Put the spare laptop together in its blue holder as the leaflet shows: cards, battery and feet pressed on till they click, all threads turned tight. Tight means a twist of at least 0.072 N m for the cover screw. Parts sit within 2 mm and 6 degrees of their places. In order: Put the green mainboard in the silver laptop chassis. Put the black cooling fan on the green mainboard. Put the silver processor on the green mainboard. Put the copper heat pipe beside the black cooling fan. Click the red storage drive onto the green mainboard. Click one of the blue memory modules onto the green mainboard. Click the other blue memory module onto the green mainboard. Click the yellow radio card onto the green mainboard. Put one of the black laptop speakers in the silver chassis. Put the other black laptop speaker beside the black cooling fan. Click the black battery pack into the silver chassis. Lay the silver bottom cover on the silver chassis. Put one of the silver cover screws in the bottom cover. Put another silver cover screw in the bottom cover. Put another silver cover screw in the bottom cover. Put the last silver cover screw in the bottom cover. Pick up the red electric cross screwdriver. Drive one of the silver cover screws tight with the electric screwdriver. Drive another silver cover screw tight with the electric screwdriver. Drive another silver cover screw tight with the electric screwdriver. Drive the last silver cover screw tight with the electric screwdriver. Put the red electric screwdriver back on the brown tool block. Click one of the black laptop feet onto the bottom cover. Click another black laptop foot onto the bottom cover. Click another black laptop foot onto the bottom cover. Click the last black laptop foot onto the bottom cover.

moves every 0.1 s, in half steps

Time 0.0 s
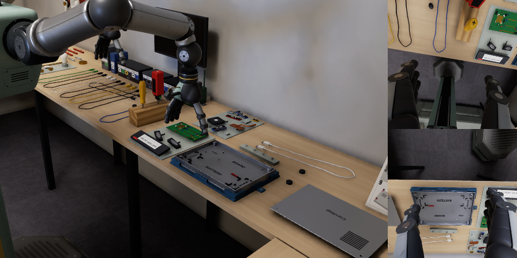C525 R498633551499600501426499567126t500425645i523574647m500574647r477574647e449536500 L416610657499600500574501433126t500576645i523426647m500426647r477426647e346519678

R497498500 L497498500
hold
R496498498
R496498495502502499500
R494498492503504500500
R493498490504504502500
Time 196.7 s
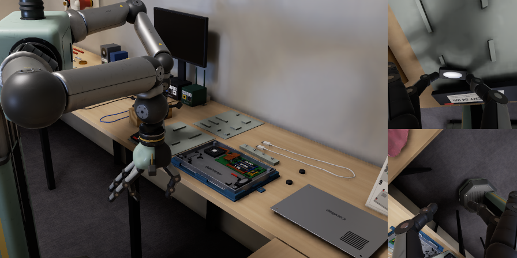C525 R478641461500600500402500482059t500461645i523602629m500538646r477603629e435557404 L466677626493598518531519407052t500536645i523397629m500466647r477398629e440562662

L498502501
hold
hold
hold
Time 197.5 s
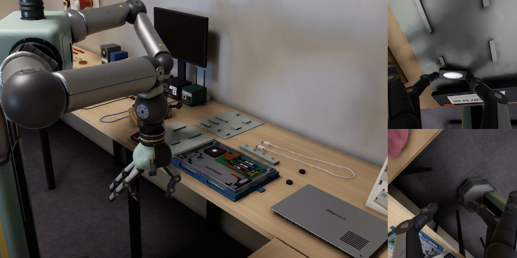C525 R478641461500600500402500482059t500461645i523602629m500538646r477603629e435557404 L466677626493598518531519407053t500536645i523397629m500466647r477398629e440562662

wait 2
Lt500496500m500504500
Lt500499500m500505500
Lm500505500
Lt500498499m500504499
Lt500494499i500503502m500508498r500504504
Li500506505m500508498r500506505
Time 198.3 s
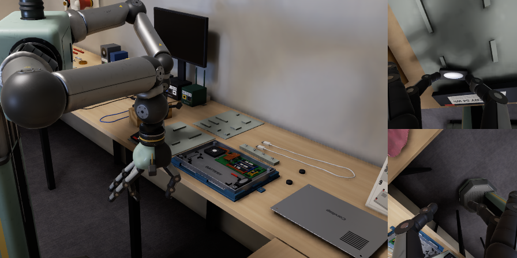C525 R478641461500600500402500482059t500461645i523602629m500538646r477603629e435557404 L466678626493598518531519407046t500534645i523399631m500470646r477399631e440562663

Lt500494499i500506505m500508498r500506505
Lt500494499i500506505m500507499r500506505
Lt500496500i500506505r500506505
Li500507505r500507505
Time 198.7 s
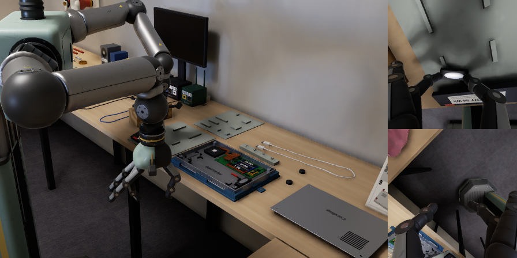C525 R478641461500600500402500482059t500461645i523602629m500538646r477603629e435557404 L466677626493598518531519407040t500531644i523406636m500473646r477406637e440562663

Lr500503502
L498498501i500502501r500501501
L498496501i500502501r500502501
L498494501i500503502
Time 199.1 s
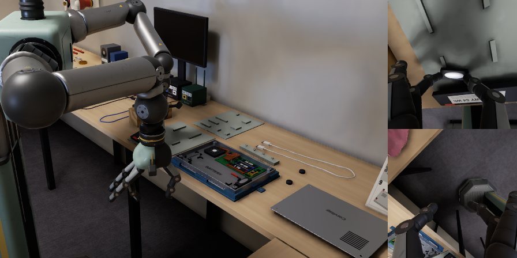C525 R478641461500600500402500482059t500461645i523602629m500538646r477603629e435557404 L466677626493598518531519407040t500531645i523411639m500473646r477410639e440562663

L497492500
L497490500i500504502r500503501
L498486501i500502501r500503502
L498482501r500504502
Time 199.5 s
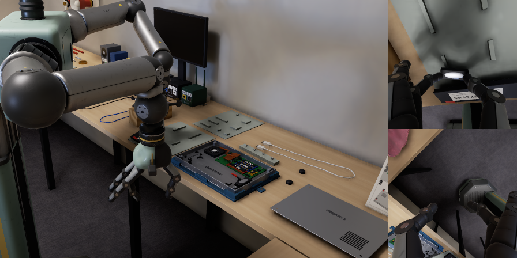C525 R478641461500600500402500482059t500461645i523602629m500538646r477603629e435557404 L466675626493598518531519407040t500531645i523415642m500473646r477413641e439560663

L498480501i500502501r500504502
L498480501
L497484500
L497492500
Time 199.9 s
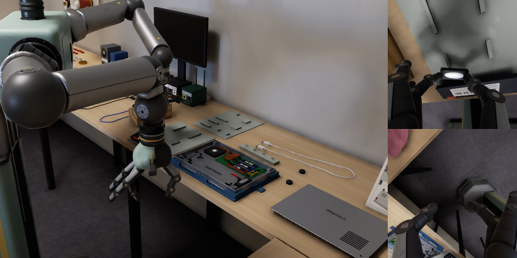C525 R478641461500600500402500482059t500461645i523602629m500538646r477603629e435557404 L466671626493598518531519407040t500531645i523416642m500473646r477417643e438558664

Li500502501r500501500
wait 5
L497500500
hold
hold
hold
L498484501
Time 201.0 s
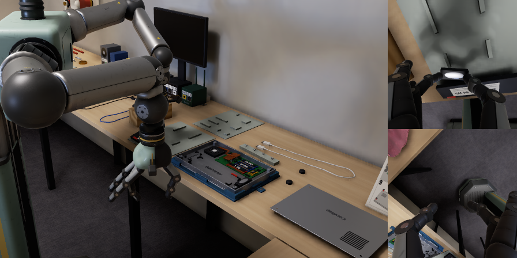C525 R478641461500600500402500482059t500461645i523602629m500538646r477603629e435557404 L466671626493598518531519407040t500531645i523418643m500473646r477418643e438558663

L500472497500496500500
L512472483499478498500
L525480469496460498500
L534488462495450496500
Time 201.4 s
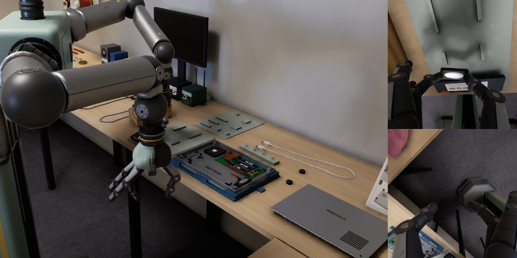C525 R478641461500600500402500482059t500461645i523602629m500538646r477603629e435557404 L469666622492598516545518413040t500531645i523418643m500473646r477418643e439556662

L535496459496446495500
L533498461496444495500
L533498461496444495500e523508478
L535498459494446495500e520508480
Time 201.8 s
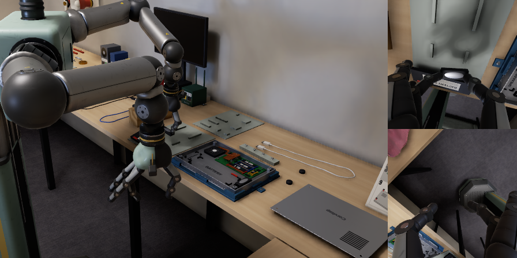C525 R478641461500600500402500482059t500461645i523602629m500538646r477603629e435557404 L477666613490599509577514438040t500531645i523418643m500473646r477418643e445558657

L533500458494446495500
L533498458495444494500
L533498461498446494500
L533498461498446494500
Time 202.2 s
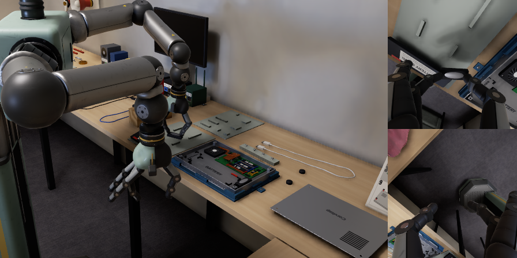C525 R478641461500600500402500482059t500461645i523602629m500538646r477603629e435557404 L485666604491600503596509475040t500531645i523418643m500473646r477418643e449561653

L533500461498446494500
L533500461498444494500
L533500461500446493500
L532502459500444493500e524504462
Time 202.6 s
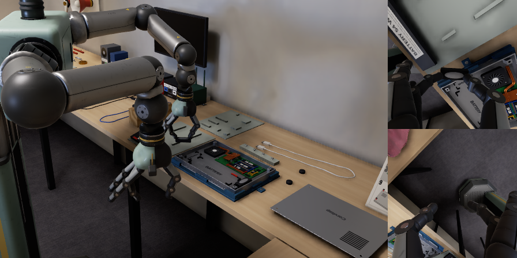C525 R478641461500600500402500482059t500461645i523602629m500538646r477603629e435557404 L493666595495600499599505516040t500531645i523418643m500473646r477418643e453565648

L532506459501446494500e527492455
L533506458501444494500e527500452
L530506460501446494500
L525504469502458496500
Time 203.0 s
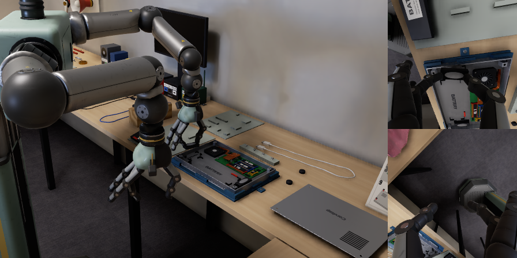C525 R478641461500600500402500482059t500461645i523602629m500538646r477603629e435557404 L499667587499600499587502550040t500531645i523418643m500473646r477418643e458565639

L517506480502470496500
L507502490500484497500
hold
L498498501
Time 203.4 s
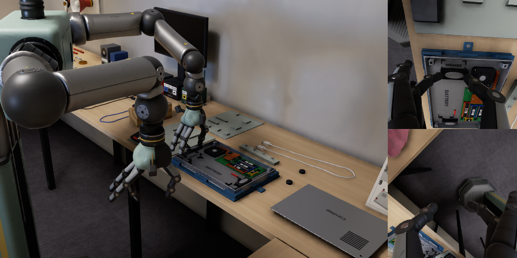C525 R478641461500600500402500482059t500461645i523602629m500538646r477603629e435557404 L503669582501600500576499566040t500531645i523418643m500473646r477418643e460567635

L498498501500500500500
hold
hold
L494508505500498500500
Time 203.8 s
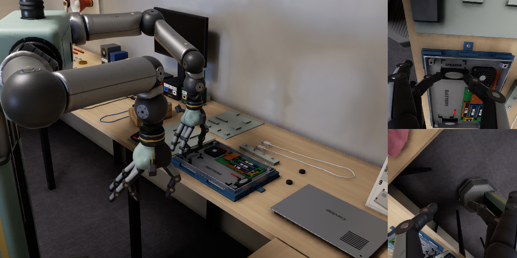C525 R478641461500600500402500482059t500461645i523602629m500538646r477603629e435557404 L503669582501600500575499566040t500531645i523418643m500473646r477418643e460567635

L490518510501496502500
L492520509
L497514502
L498512501
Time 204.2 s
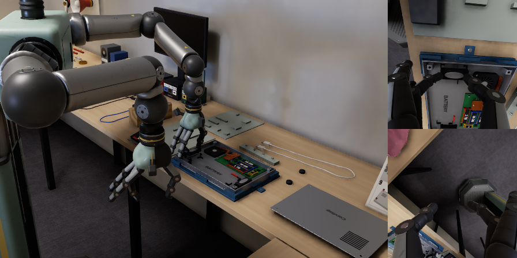C525 R478641461500600500402500482059t500461645i523602629m500538646r477603629e435557404 L502672583500600501574500567040t500531645i523418643m500473646r477418643e460570635

L498510501
hold
L497502502
hold
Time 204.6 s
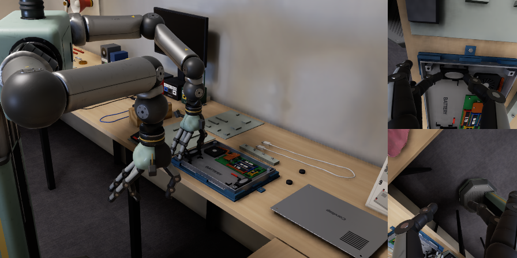C525 R478641461500600500402500482059t500461645i523602629m500538646r477603629e435557404 L502674583500600501574499567040t500531645i523418643m500473646r477418643e460571635

hold
hold
L496498501
L496500501500502500500
L497502500
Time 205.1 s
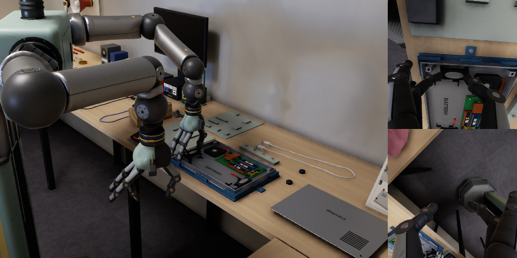C525 R478641461500600500402500482059t500461645i523602629m500538646r477603629e435557404 L501674583500600501575500566040t500531645i523418643m500473646r477418643e460571635

L497504500
L497504502
L497504502
L498504501
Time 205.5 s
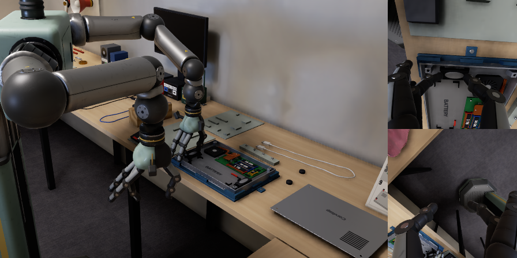C525 R478641461500600500402500482059t500461645i523602629m500538646r477603629e435557404 L501675583500600501575500566040t500531645i523418643m500474646r477418643e460571635

hold
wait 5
Lt500497499i500498499m500504499r500498499
Lt500499500i500490494m500499500r500490495
Lt500502500i500487491m500495501r500485491
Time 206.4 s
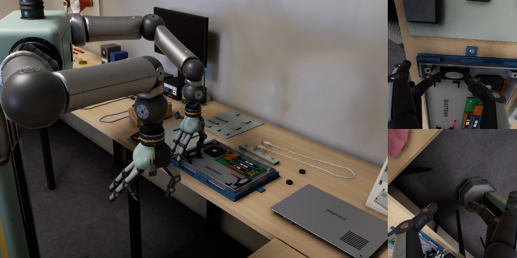C525 R478641461500600500402500482059t500461645i523602629m500538646r477603629e435557404 L501676583500600501575500566040t500531645i523413641m500473646r477413640e460572635

Lt500504500i500487491m500494501r500483488
Li500488491m500493501r500488491
Lt500504500i500491493r500492494
L497500502t500503500m500498500r500496497
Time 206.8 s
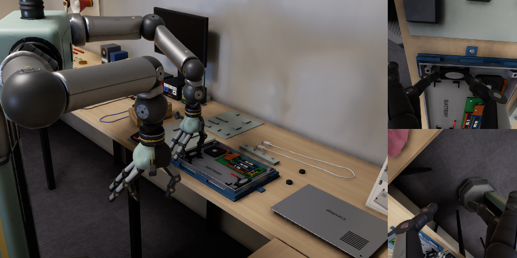C525 R478641461500600500402500482059t500461645i523602629m500538646r477603629e435557404 L501676583500600501575500566049t500534645i523399631m500467647r477398630e460572635

hold
L498498501t500503501
L498492501t500502501
L498484501
L497476502t500499500
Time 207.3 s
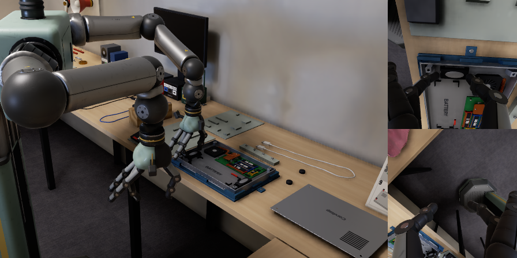C525 R478641461500600500402500482059t500461645i523602629m500538646r477603629e435557404 L501674583500600501575499566052t500536645i523398629m500467647r477397629e460571635

L497472502
L498466501
L497472500
L497486500t500499500
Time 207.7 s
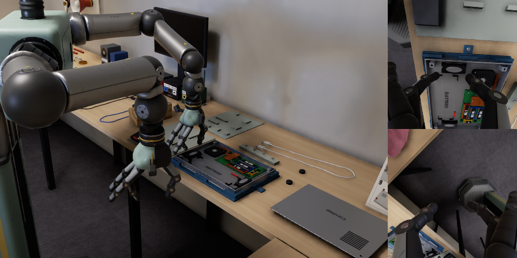C525 R478641461500600500402500482059t500461645i523602629m500538646r477603629e435557404 L501668583500600501575499566051t500536645i523398629m500467647r477397629e460567636

hold
hold
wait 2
Lt500502501i500501501m500498501r500501501
Lt500512503i500507506m500489503r500508506
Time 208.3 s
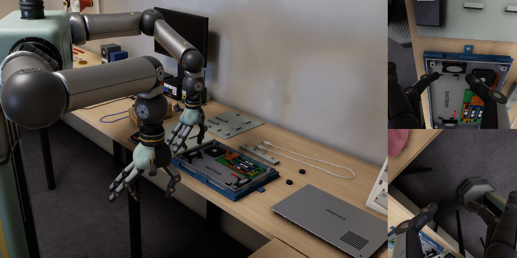C525 R478641461500600500402500482059t500461645i523602629m500538646r477603629e435557404 L501668583500600501575500566052t500536646i523398630m500466647r477398630e460567636

Lt500523504i500517513m500474503r500517512
Lt500532501i500524515m500469500r500522514
Lt500530498i500522512m500470497r500521511
hold
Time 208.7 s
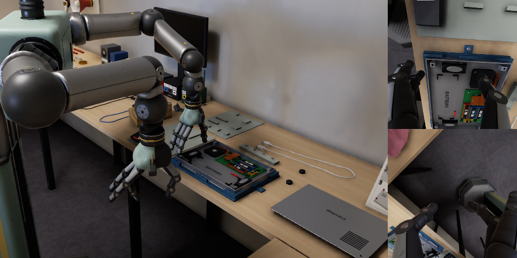C525 R478641461500600500402500482059t500461645i523602629m500538646r477603629e435557404 L501668583500600501575500566116t500566648i523422645m500432648r477421644e460567636

Lt500513497
Lt500507498
Lr500501501
L494498505500508500500t500498499i500504501m500503500r500505501
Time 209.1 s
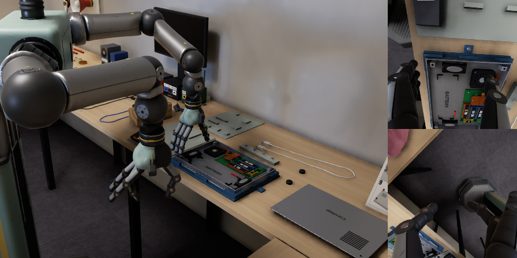C525 R478641461500600500402500482059t500461645i523602629m500538646r477603629e435557404 L501668583500600501575500566126t500575646i523425646m500427647r477425646e460567636

L487496510500524503500t500494500i500508501m500507500r500508501
L478494514500542503500t500491499i500511500m500510500r500511500e494482509
L467492519498562504500t500490499i500511499m500510499r500511499
L462492523499572506500t500491499i500510499m500510499r500510499
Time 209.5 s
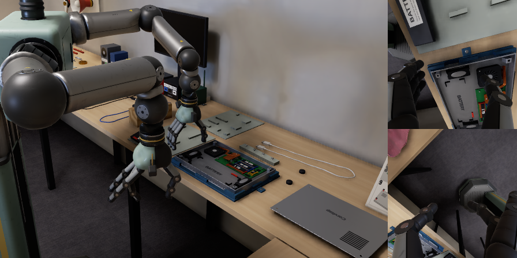C525 R478641461500600500402500482059t500461645i523602629m500538646r477603629e435557404 L496667587497600501594502534109t500565645i523438647m500438647r477439647e458564639

L462492523498574507500t500493500i500510500m500510500r500510500
L462492523498574507500t500494500i500510500m500511500r500511500
L462492523499574506500t500494499i500511500m500512500r500512500
L461496521502574506500t500493499i500512500m500512500r500512500e496476501
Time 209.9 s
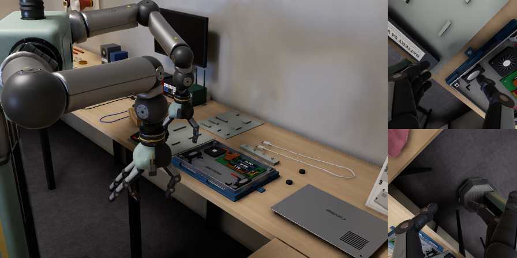C525 R478641461500600500402500482059t500461645i523602629m500538646r477603629e435557404 L488666591493600503597507478088t500558645i523450646m500451647r477451646e455560643

L461498521502576506500t500492499i500510500m500505500r500505500e496472498
L461498521502574506500t500491500i500505500m500505500r500505500e496476498
L462498523505574506500t500490500i500504500m500504500r500504500e497482500
L462498523506576505500t500493500i500501500m500501500r500501500e497482500
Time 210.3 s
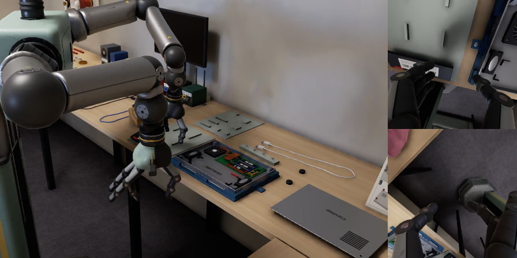C525 R478641461500600500402500482059t500461645i523602629m500538646r477603629e435557404 L480665596492599509570512430073t500549645i523458646m500458647r477458646e454554643

L460500523505576504500t500491500i500508500m500506500r500506500e496482498
L460500523505574504500t500501500i500501500m500501500r500501500
L461500521505574504500t500499500
L461502521507574502500t500497500i500499500m500501500r500501500
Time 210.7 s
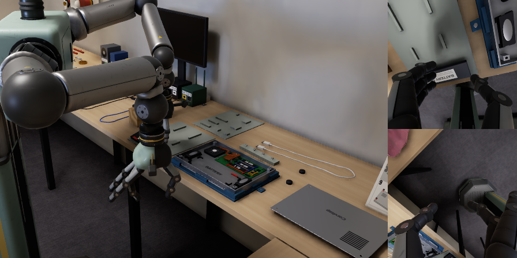C525 R478641461500600500402500482059t500461645i523602629m500538646r477603629e435557404 L472666601497599516521517404068t500546645i523460647m500460647r477460646e453550644

L460502523507576500500t500497500i500499500m500499500r500499500
L460504523507576500500i500499500e490508520
L460506523507574500500e488516527
L460508523506574498500e485508524
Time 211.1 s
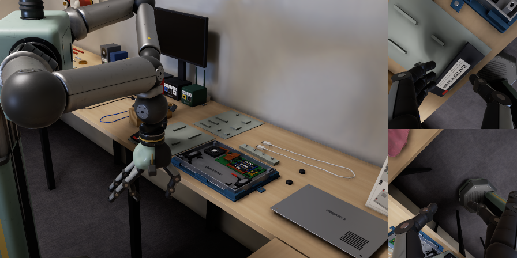C525 R478641461500600500402500482059t500461645i523602629m500538646r477603629e435557404 L464667606508598520466521409066t500543645i523459646m500459647r477459646e450551647

L460508523506576498500e479514533
L466506521506566498500e475528541
L470506517506552498500e477526537
L483502510504530499500
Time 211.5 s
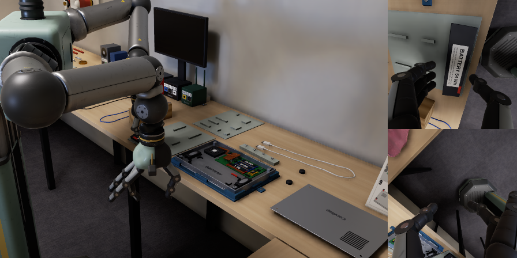C525 R478641461500600500402500482059t500461645i523602629m500538646r477603629e435557404 L457668609518597518430525433066t500543645i523459646m500459647r477459646e446555655

L492500506502514499500
L498500501500504500500
hold
hold
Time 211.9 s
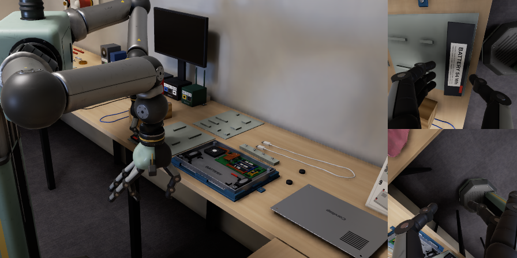C525 R478641461500600500402500482059t500461645i523602629m500538646r477603629e435557404 L457669610518597518428525436066t500543645i523459646m500459647r477459646e445555656

hold
L497508500
L497518500
L500530500
L502536499501502502500e507540502
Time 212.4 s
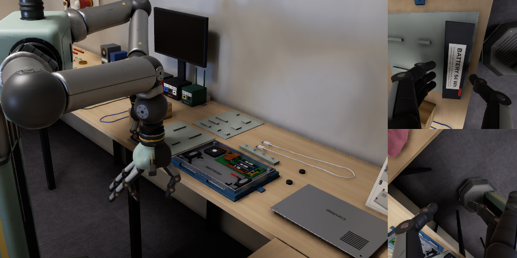C525 R478641461500600500402500482059t500461645i523602629m500538646r477603629e435557404 L457672609518597518428525435066t500543645i523459646m500459647r477459646e446558655

L500532500e502540506
L500524503e496532508
L500516503e493524510
L500510503e496510505
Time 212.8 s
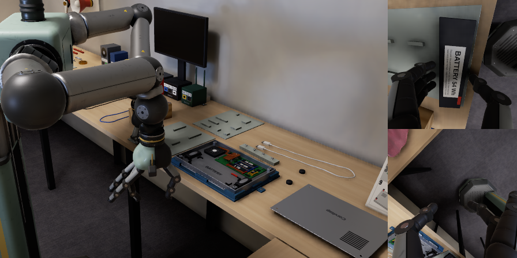C525 R478641461500600500402500482059t500461645i523602629m500538646r477603629e435557404 L458678609518597518427525436066t500543645i523459646m500459647r477459646e446566657

L500506503e500504500
L498506501
hold
hold
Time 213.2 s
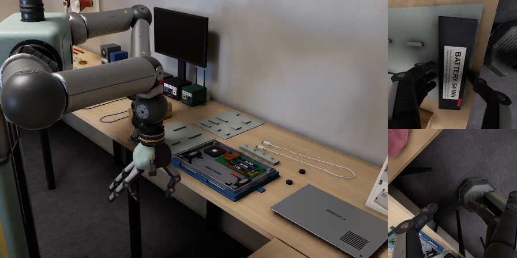C525 R478641461500600500402500482059t500461645i523602629m500538646r477603629e435558404 L458679610518597518427525436066t500543645i523459646m500459647r477459646e446566656

L498500501
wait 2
Re502488503 Lt500496500i500504500m500504500r500504500
Lt500495500i500505500m500505500r500505500
Lt500495500i500505500m500505500r500505500
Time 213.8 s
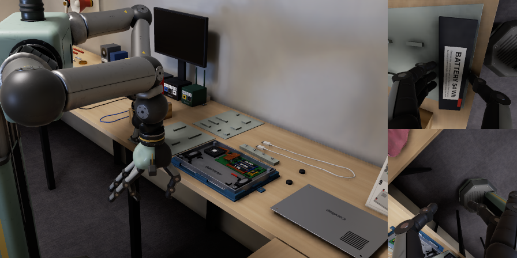C525 R478641461500600500402500482059t500461645i523602629m500538646r477603629e435556404 L458679610518597518427525436064t500542645i523461646m500460647r477460646e446566656

Lt500495500i500505500m500505500r500505500
Lt500495500i500505500m500505500r500505500
Lt500495500i500505500m500505500r500505500
Lt500499500i500505500m500505500r500505500
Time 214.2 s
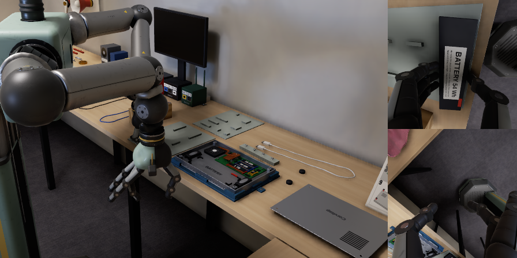C525 R478641461500600500402500482059t500461645i523602629m500538646r477603629e435556404 L458679609518597518427525436054t500538645i523466647m500466647r477466647e446566656

Li500501500m500501500r500501500
Lt500494499i500502500m500502500r500502500
Lt500489498i500504499m500503499r500503499
Lt500486498i500506499m500505499r500505499
Lt500487498m500506499
Lt500487498i500507499m500507499r500507499
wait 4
L498496501
hold
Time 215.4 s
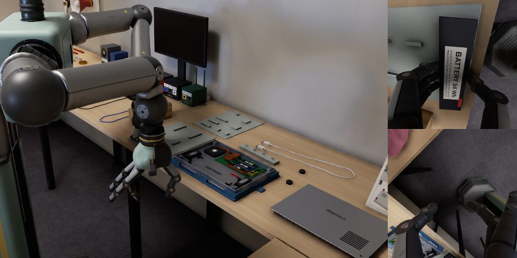C525 R478641461500600500402500482059t500461645i523602629m500538646r477603629e435556404 L458679610518597518427525436051t500536645i523467647m500467647r477467647e446566656

L498494501
L496490501
L497486500
L498484501
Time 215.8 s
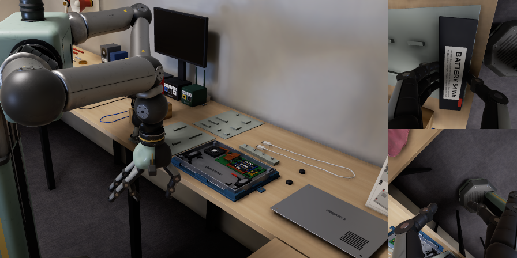C525 R478641461500600500402500482059t500461645i523602629m500538646r477603629e435556404 L458678610518597518427525436051t500536645i523467647m500467647r477467647e446565657

L498480501
L497478500
L498478501
L498484501
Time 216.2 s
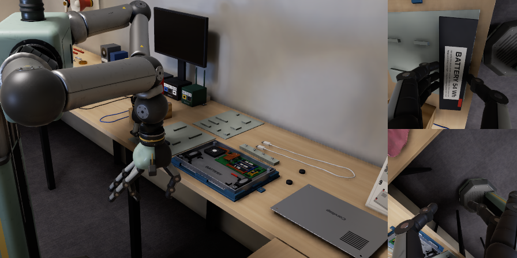C525 R478641461500600500402500482059t500461645i523602629m500538646r477603629e435556404 L458673610518597518427525436051t500536645i523467647m500467647r477467647e445562657

hold
L497496500
hold
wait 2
L498484501
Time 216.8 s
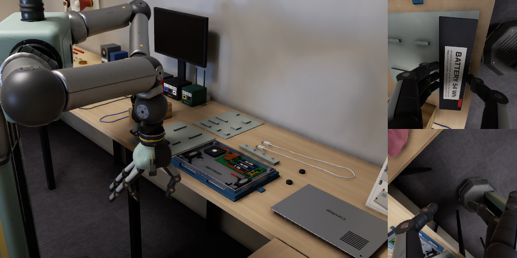C525 R478641461500600500402500482059t500461645i523602629m500538646r477603629e435556404 L458673610518597518427525436051t500536645i523467647m500467647r477467647e445562657

L502470499498496501500
L515466486498476501500
L528472474496456501500
L538482467496446501500
